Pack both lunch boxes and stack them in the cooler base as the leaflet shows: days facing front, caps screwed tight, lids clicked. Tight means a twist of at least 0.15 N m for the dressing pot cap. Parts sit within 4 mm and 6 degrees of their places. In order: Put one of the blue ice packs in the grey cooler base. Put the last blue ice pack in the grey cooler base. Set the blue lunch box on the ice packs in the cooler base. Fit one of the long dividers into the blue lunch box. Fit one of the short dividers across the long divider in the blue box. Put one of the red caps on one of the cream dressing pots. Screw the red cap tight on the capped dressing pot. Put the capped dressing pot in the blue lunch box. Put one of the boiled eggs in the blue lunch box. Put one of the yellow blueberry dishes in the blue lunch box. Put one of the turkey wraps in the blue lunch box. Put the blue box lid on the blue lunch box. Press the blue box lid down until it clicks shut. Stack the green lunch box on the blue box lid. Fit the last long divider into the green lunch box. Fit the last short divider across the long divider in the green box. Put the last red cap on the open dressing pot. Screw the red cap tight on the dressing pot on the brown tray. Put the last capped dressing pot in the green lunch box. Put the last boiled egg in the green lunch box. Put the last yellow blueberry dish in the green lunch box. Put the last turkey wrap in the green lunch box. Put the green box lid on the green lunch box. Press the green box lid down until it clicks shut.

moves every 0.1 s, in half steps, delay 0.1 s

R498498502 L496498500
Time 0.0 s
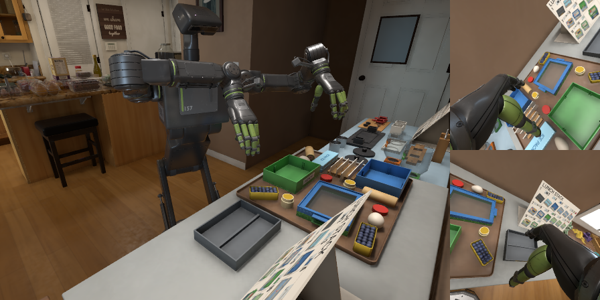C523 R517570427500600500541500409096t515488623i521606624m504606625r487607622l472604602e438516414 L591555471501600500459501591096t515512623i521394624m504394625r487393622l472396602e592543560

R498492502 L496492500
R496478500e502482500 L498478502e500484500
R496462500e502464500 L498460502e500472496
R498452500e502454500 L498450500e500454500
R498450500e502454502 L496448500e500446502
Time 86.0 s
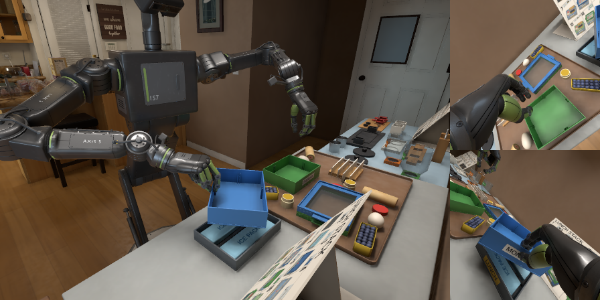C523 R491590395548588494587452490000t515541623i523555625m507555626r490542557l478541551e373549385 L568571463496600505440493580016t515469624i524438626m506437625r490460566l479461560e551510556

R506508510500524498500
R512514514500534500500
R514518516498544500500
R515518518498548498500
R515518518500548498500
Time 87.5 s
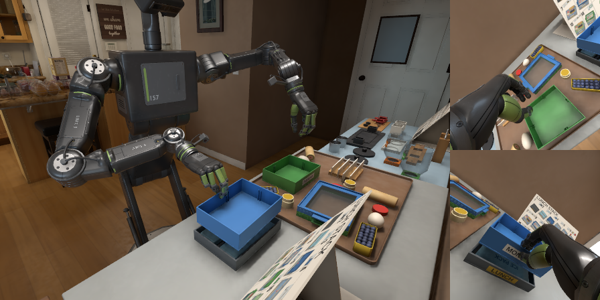C523 R497599401536588467564452441000t515541623i523555625m506555625r490542556l478542551e394577399 L568571463496600505440493580016t515469624i524438626m506437625r490460566l479461560e551510556

R494514504480502491500
R494518504480500489500
R494524504482500489500
R496528504486500492500
R498522502492500496500t504519492m499485491r499501499
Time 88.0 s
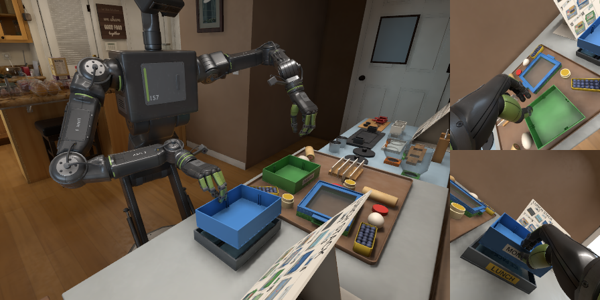C523 R497603400541578454560438449000t515541623i523555625m506555626r490542556l478542551e392582403 L568571463496600505440493580016t515469624i524438626m506437625r490460566l479461560e551510556

R498512500e502500502
R500504506500500498500e506498500
R502500508
R498502506504500494500
R492506502508498490500
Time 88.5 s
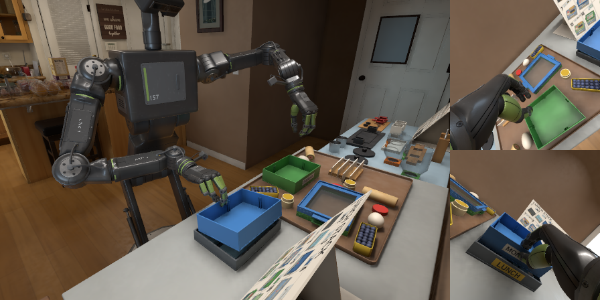C523 R497607401543576451559436451000t516541624i523554625m509554625r489543556l478542551e392583404 L568571463496600505440493580016t515469624i524438626m506437625r490460566l479461560e551510556

R490504504506498494500
R490498506
R490496508502500502500
R490496506504500506500
R496498500508500508500i498488495m496484490
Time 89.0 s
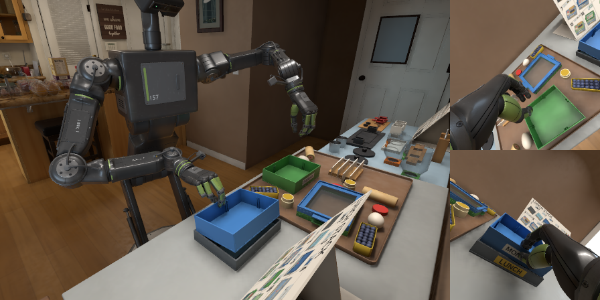C523 R496609402545577455557437448000t516541624i523554625m509554625r489543556l478542551e389583405 L568571463496600505440493580016t515469624i524438626m506437625r490460566l479461560e551510556

R502500496510500510500
R504500494510500510500
R504498494508500508500t504519492i497489496m500486492
R500496496506500504500
R498496498502500502500
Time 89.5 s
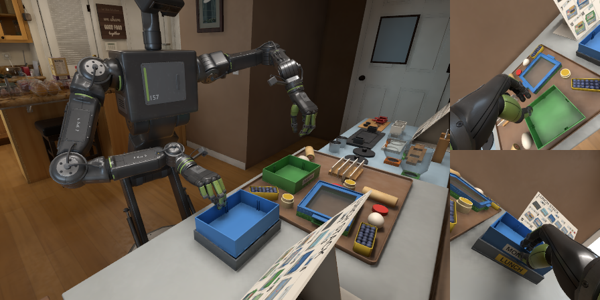C523 R496609402538584462563446443000t515541624i525554625m505554625r489543556l478542551e391582403 L568571463496600505440493580016t515469624i524438626m506437625r490460566l479461560e551510556

hold
hold
R498498500t502515495i498491497m499489494
Rt501505498i499497499m500496498
Rt500499500i500501500m500501500
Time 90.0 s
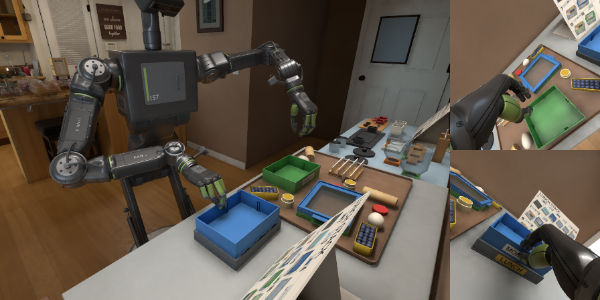C523 R496609401537585463563448443000t516541624i524555626m506554625r489543556l478542551e392581403 L568571463496600505440493580016t515469624i524438626m506437625r490460566l479461560e551510556

Rt500497500i500503500m500503500
Rt500495500i500505500m500505500
Rt500491500i500509500m500507499r500498504l501498502
Ri499505499r500499504l501497503
Rt500496501m500503500r500498507l501498505
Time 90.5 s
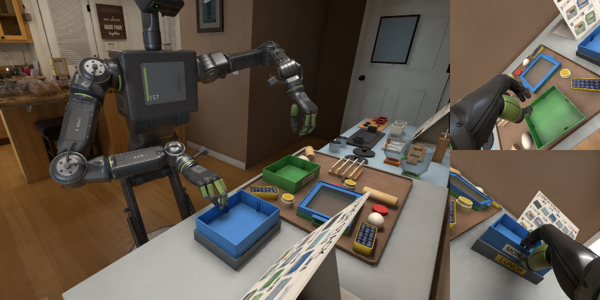C523 R496609401537585463563448443010t516535624i525561626m506560625r490542557l478541551e392581403 L568571463496600505440493580016t515469624i524438626m506437625r490460566l479461560e551510556

hold
Rr500500504l500500503
R498496502r500500502
Rr500500502l500500502
R498494500
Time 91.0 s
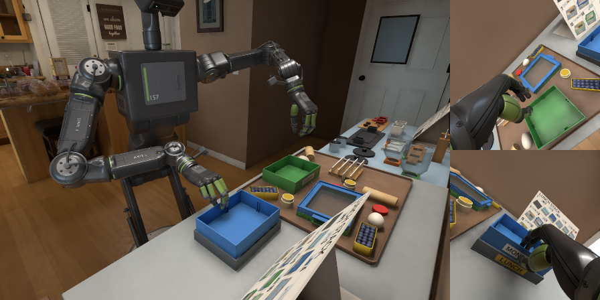C523 R496609401537585463563448443017t515531625i524563625m506563625r490541564l478539557e392581403 L568571463496600505440493580016t515469624i524438626m506437625r490460566l479461560e551510556

R496488500r500500502l501500502
R496480500
R498462500e508486486
R498444500e513482480
R498446500
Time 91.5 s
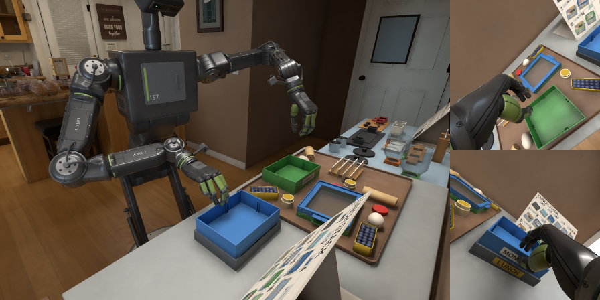C523 R496604401537585463563447443017t515531625i524563625m506563625r490540566l479539559e393580401 L568571463496600505440493580016t515469624i524438626m506437625r490460566l479461560e551510556

R498460500
R498476500
hold
hold
hold
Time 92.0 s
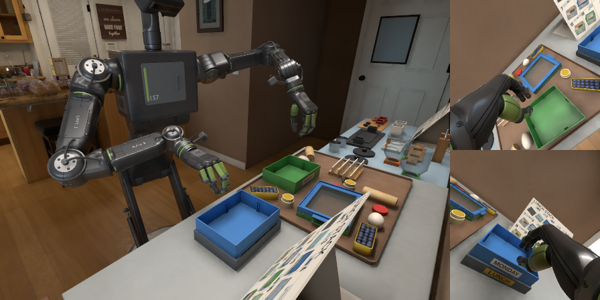C523 R496596401537585463563448443017t515531625i524563625m506563625r490541566l479539560e394578399 L568571463496600505440493580016t515469624i524438626m506437625r490460566l479461560e551510556

Le502510500
Le502516500
Le502518500
Le502520504
Le502520502
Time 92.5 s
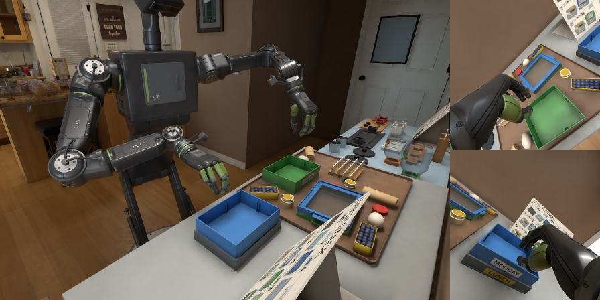C523 R496596401537585463563448443017t515531625i524563625m506563625r490541566l479539560e394578399 L568571463496600505440493580016t515469624i524438626m506437625r490460566l479461560e551513556

L498498502e502520500
Le502518500
hold
L498498500
hold
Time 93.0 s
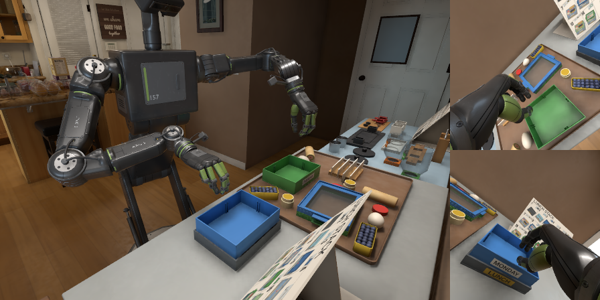C523 R497596401537585463563448443017t515531625i524563625m506563625r490541566l479539560e394577399 L568571463496600505440493580016t515469624i524438626m506437625r490460566l479461560e551517557

hold
Lt500498500i500502499m500502500
Lt501496499i500503499l500500499
Lt500498500i500502500
Lt501496499i500502500m500501499
Lt500501500i500500501m500500501
Li500499500
Lt500502501i500499500m500500501l500500501
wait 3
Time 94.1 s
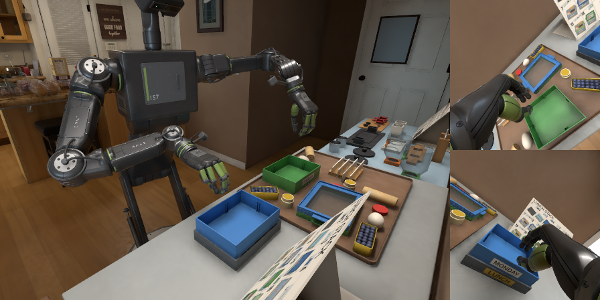C523 R496596401537585463563448443017t515531625i524563625m506563625r490541566l479539560e394577399 L568571463496600505440493580012t515467624i524440625m506439626r490460566l478461560e551517557

hold
L498496502
L500496504502498500500
L502496506
L502496506500498498500
L504494508500498498500e496494508
L504494512500498498500e496492504
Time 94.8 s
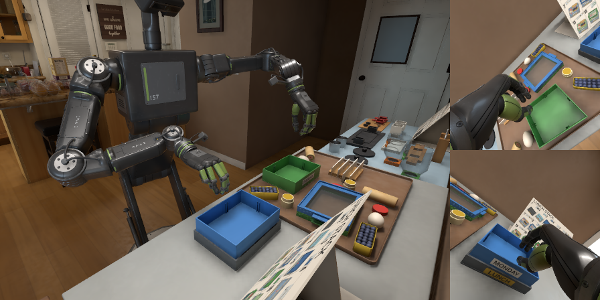C523 R497596401537585463563448443017t515531625i524563625m506563625r490541566l479539560e394577399 L569571464496600506439493579012t515467624i524440625m506439626r490460566l478461560e551517558

L506494512500496498500e496496506
L508496514502496498500e496496508
L508494514502496498500e496498508
L508494516500496498500e494496508
L507496518500494498500e494500510
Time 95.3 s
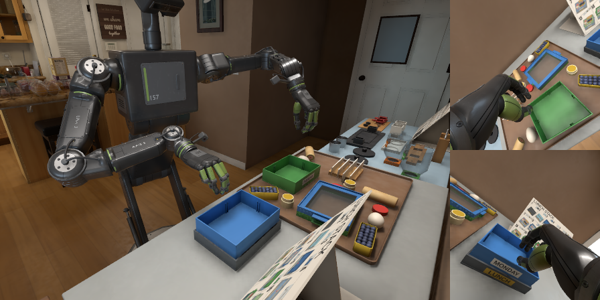C523 R497596401537585463563448443017t515531625i524563625m506563625r490541566l479539560e394578399 L572570468497600506436493577012t515467624i524440625m506439626r490460566l478461560e550516560

L507494518500494500500e494502510
L507496518500494500500e494502510
L507496518e492500514
L506498516500496500500e494500510
L506498516500494500500e494504512
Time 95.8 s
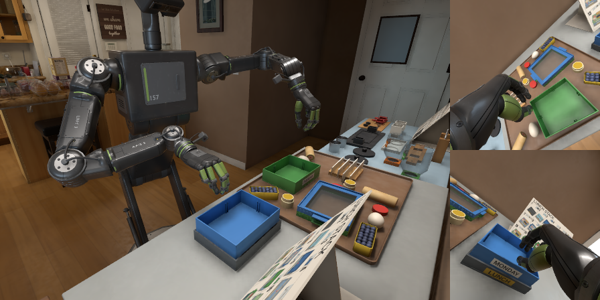C523 R497596401537585463563448443017t515531625i524563625m506563625r490541566l479539560e394578399 L575569473498600506432494573012t515467624i524440625m506439626r490460566l478461560e548516564

L504500516500494500500e494506512
L502500514498496502500e494508508
L500502512498496502500e494508510
L498502508498496502500e496510508
L496504506e496514506
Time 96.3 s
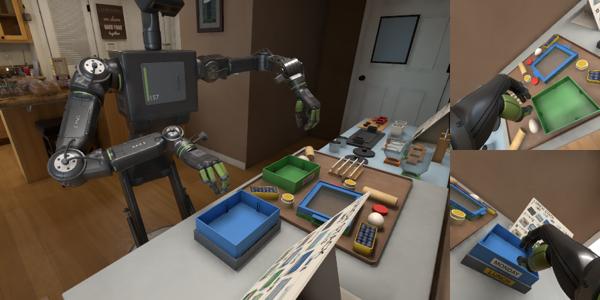C523 R496596401537585463563448443017t515531625i524563625m506563625r490541566l479539560e394578399 L576570477496600504429494570012t515467624i524440625m506439626r490460566l478461560e546519567

L496504504498498502500e498514504
Re502502502 L494504502498498504500e498512504
L492504500498500504500e502512502
L492504496498502502500e500514498
L490506492498502504500e502520498
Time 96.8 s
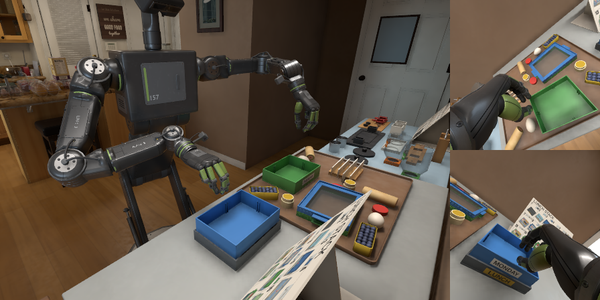C523 R496596401537585463563448443017t515531625i524563625m506563625r490541566l479539560e394578399 L575572477493600502428493569012t515467624i524440625m506439626r490460566l478461560e546522568

Re500498502 L488504490e504516494
L488502488498502502500
L484500486498504502500
Re502502500 L484500486500506502500e506510490
L486500484500506500500e508506488
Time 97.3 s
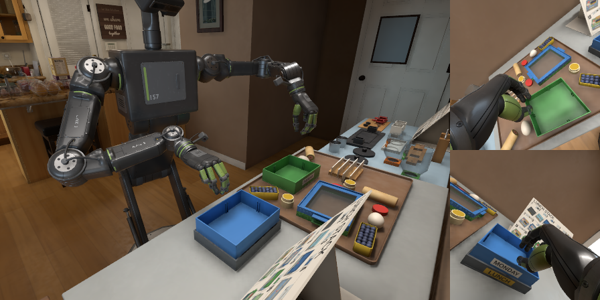C523 R496596401537585463563448443017t515531625i524563625m506563625r490541566l479539560e394578399 L572574474490599501430492571012t515467624i524440625m506439626r490460566l478461560e547526566

L489496482498504500500e508504488
L486498484500504500500e508504490
Re502502500 L486496484500506500500e506500488
L488494486500506498500e508500488
L490492486500506498500e508500488
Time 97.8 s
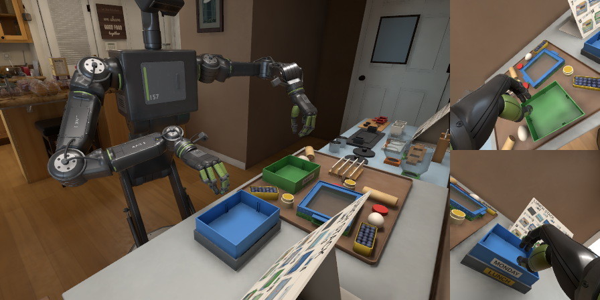C523 R497596401537585463563448443017t515531625i524563625m506563625r490541566l479539560e394578399 L570574469490599501434492574012t515467624i524440625m506439626r490460566l478461560e549527563

L488494488502506498500e508498488
L490494488502504498500e508496488
L492494488500504498500e508494490
L492492490500504496500e506494490
L492492492502504496500e506494490
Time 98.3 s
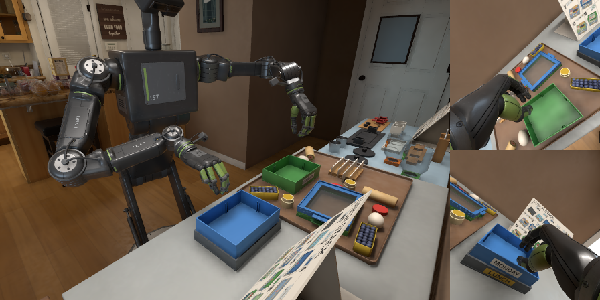C523 R497596401537585463563448443017t515531625i524563625m506563625r490541566l479539560e394578399 L568573466492600503437493577012t515467624i524440625m506439626r490460566l478461560e550526560

L494492494502504498500e506494490
Re500500498 L496492494502502498500e504490492
L496494496502502496500e502492494
L496492496e504496496
L496494498500502498500e504496496
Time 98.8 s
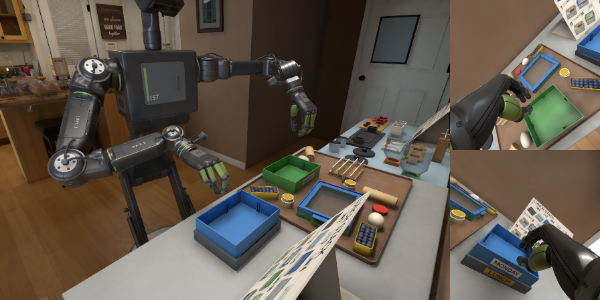C523 R497596401537585463563448443017t515531625i524563625m506563625r490541566l479539560e394578399 L568572464495600505439493579012t515467624i524440625m506439626r490460566l478461560e551524557

L496494498500502498500e504496496
Le502496496
hold
L498496500
hold
hold
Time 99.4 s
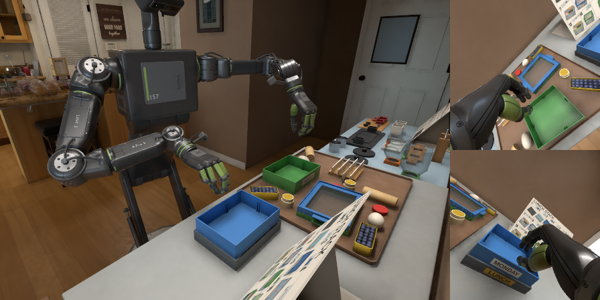C523 R497596401537585463563448443017t515531625i524563625m506563625r490541566l479539560e394577399 L568571464495600505440493579012t515467624i524440625m506439626r490460566l478461560e552523557

R494496498 L500498500
R480490483504502504500 L516506496500498498500
R465482465508502508500 L536516493498498496500
R450476443512504510500e457460465 L556528490496496496500
R438470432514506512500e445446460 L572534488494494496500e506504484
R428466430516506514500e437440466 L580536490494492496500
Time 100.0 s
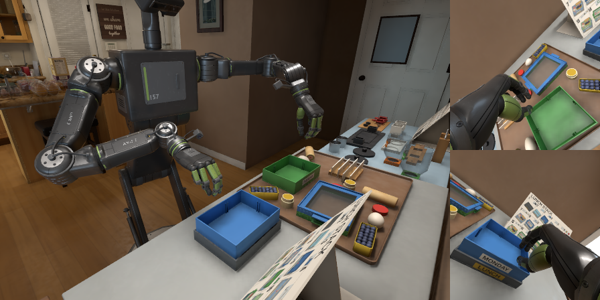C523 R490593394532589467564454439017t515531625i524563625m506563625r490541566l479539560e388572395 L576575462497600504438495578012t515467624i524440625m506439626r490460566l478461560e553525555

R426464430516506514500e433438474 L582534492494492494500
R422468434516506514500e433434480 L582540498494492494500
R420466438518506515500e432436488 L582538502492494494500
R416466444518506515500e432436496 L582538510494494494500
R413466447518506515500 L580538516494492492500
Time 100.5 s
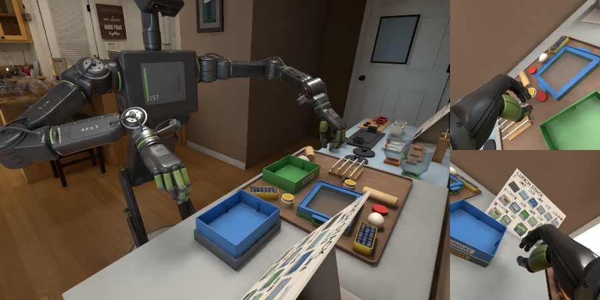C523 R469584376517596479566473429017t515531625i524563625m506563625r490541566l479539560e369555388 L599586460501600498433502574012t515467624i524440625m506439626r490460566l478461560e555527549

R409466451518506515500 L579538520494492492500
R407468457518506515500 L579538526494492494500
R405468461518506515500 L579536530494492494500
R407470465518506513500 L575536532494494492500
R419474472516506510500 L565530530494494494500
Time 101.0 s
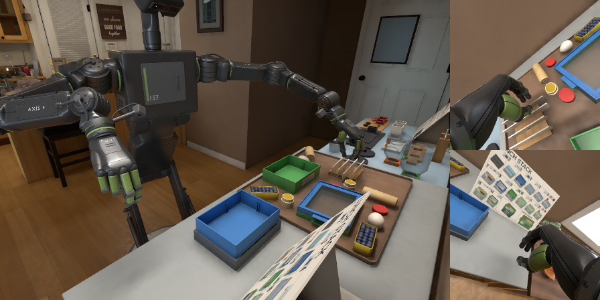C523 R444576363503600495564494423017t515531625i524563625m506563625r490541566l479539560e350539392 L622597466506600494428509569012t515467624i524440625m506439626r490460566l478461560e556531543

R435478478512504510500 L551524527496494494500
R454484485508504508500 L533516519498496496500
R472490491 L520508511498498498500
R486496498502500502500 L510502504
hold
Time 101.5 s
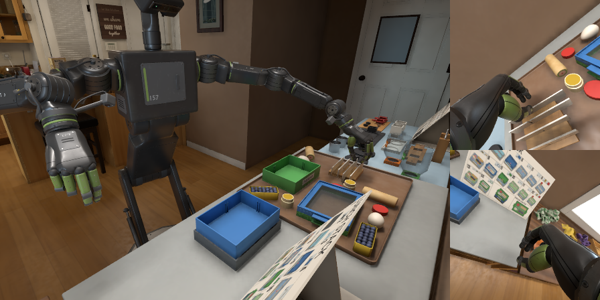C523 R429571358496600504560506421017t515531625i524563625m506563625r490541566l479539560e342532396 L635603472510599491426513566012t515467624i524440625m506439626r490460566l478461560e557536538

hold
hold
L500514504
L502530508498498500500
L502538506
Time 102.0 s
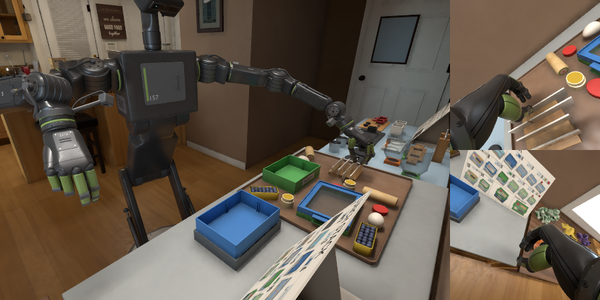C523 R428571358495600505561507421017t515531625i524563625m506563625r490541566l479539560e342532396 L636606473510599491426514565012t515467624i524440625m506439626r490460566l478461560e557537537

L500538504e499514482
L498528502e498512486
L498514500e498510492
hold
hold
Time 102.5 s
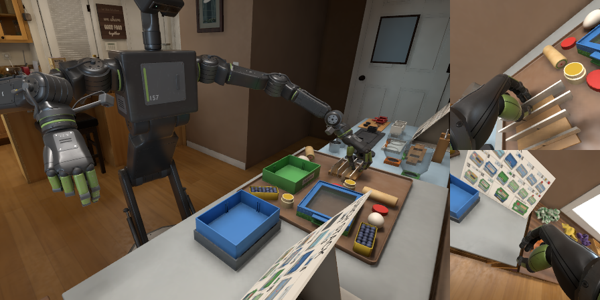C523 R428571358495600505561507421017t515531625i524563625m506563625r490541566l479539560e342532396 L636614473510599490425514565011t515466624i524440625m506439626r490460566l478461560e556541534

L498498502
hold
Lt499501500
Lt500495500i500505500m500506499
hold
Li500505500m500505500
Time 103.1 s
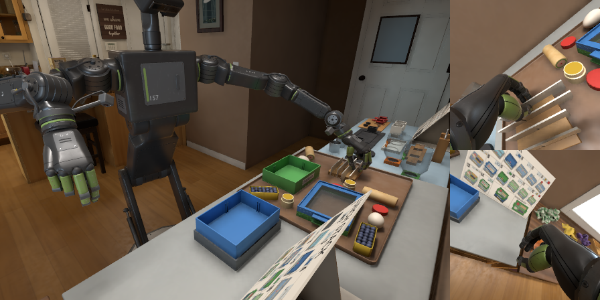C523 R428571358495600505561507421017t515531625i524563625m506563625r490541566l479539560e342532396 L636614473510599490425514565007t515464624i524442626m506443625r490460566l478461560e556541534

Lt500495500i500506500m500505500
Li500505500m500505500
Lt500495498i499502499m500502499l501500499
Lt501487494i498504497m500504496r500499498l501499498
Lt502479491i497508496m499508495r500500497l501500497
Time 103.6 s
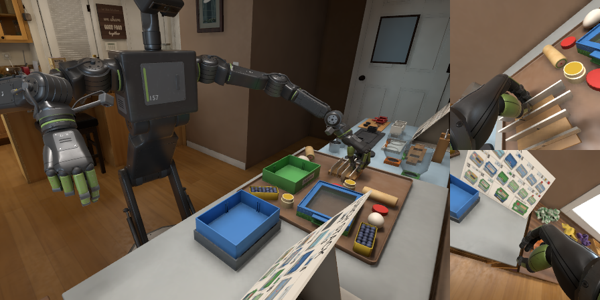C523 R428571358495600505561507421017t515531625i524563625m506563625r490541566l479539560e342532396 L636614473510599490425514565000t515461625i524446626m506446626r490460566l479461560e556541534

L498494500t502480491i498509496m499509495r500500497l501500497
L498484500t502481492r500500497l501500497
L498470502r500500497
L492452498m500510495r500500497l500500498
L482436489r500500497l500500498
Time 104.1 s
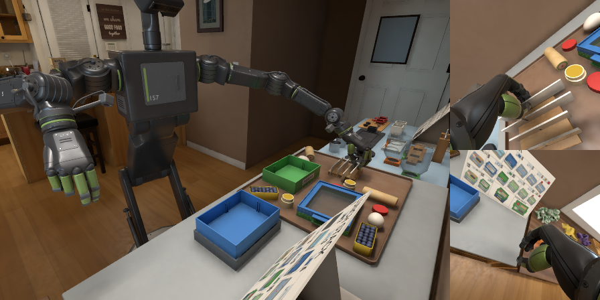C523 R428571358495600505561507421017t515531625i524563625m506563625r490541566l479539560e342532396 L636610473510599490425514565000t515459624i524446625m506446625r490460561l479461555e557540536

L457434473
R496498500 L431442458r500499497l500499498
L417450448500502500500
L414456443
L414462443r499499499l500499499
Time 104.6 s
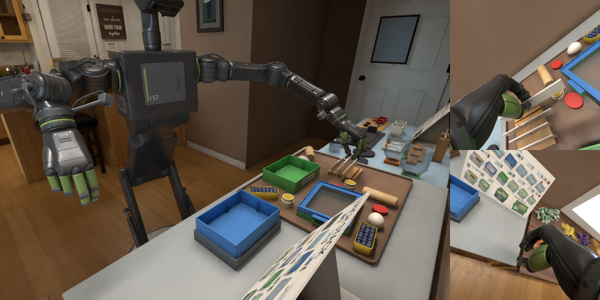C523 R428571358495600505561507421017t515531625i524563625m506563625r490541566l479539560e342532396 L620595463511599490426514566000t515459624i524447625m507446625r490459557l479460552e556531544

L414466443500500502500e502490494
L412470443e504486486
L410472441t503482492r500498499l500499499
L408478441502502502500
L410480441
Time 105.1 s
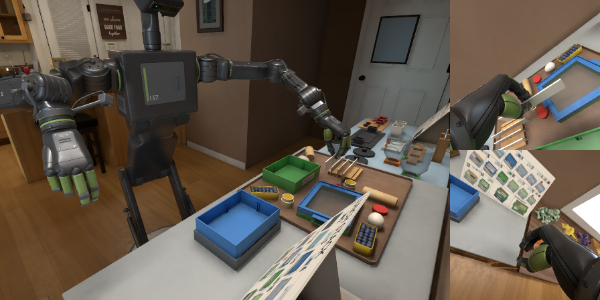C523 R428571358495600505561507421017t515531625i524563625m506563625r490541566l479539560e342532396 L596587447510599490426514566000t516459624i524446625m507446625r490458556l478458551e557528542

L410484441
L408486441
L408490443e506498440
L410492443500502502500
L408494441
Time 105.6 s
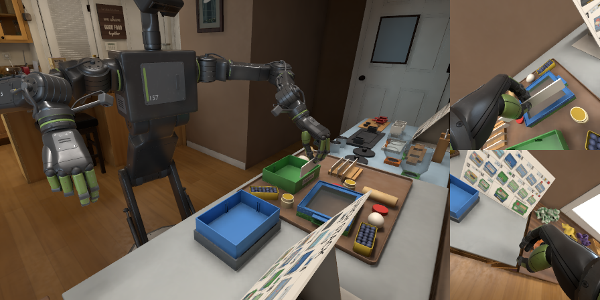C523 R428571358495600505561507421017t515531625i524563625m506563625r490541566l479539560e342532396 L572584430509599491426513566000t516459623i524446625m507447625r490457556l478458551e559529529

L408496441502500502500
L408500441
L410504441500502500500e484506414
L410508443500502500500e479502411
L410508443
